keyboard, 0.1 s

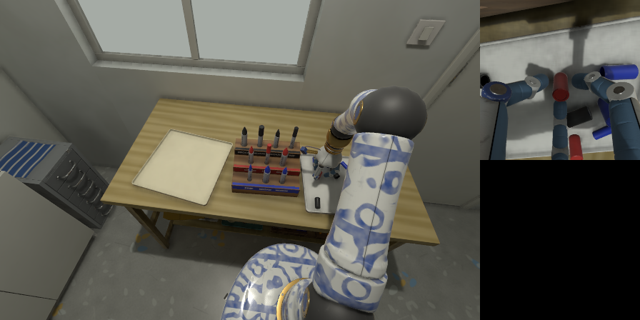R 317 713 488, 0 100 0, 69 0 73, 32, tips 0 -24 147, 21 12 147, -21 12 147. Base. Camera 751, 0 79 61, 100 0 0

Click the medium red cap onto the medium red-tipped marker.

> x4 thumb 0 3 0 index -2 -2 0 middle 3 -2 0
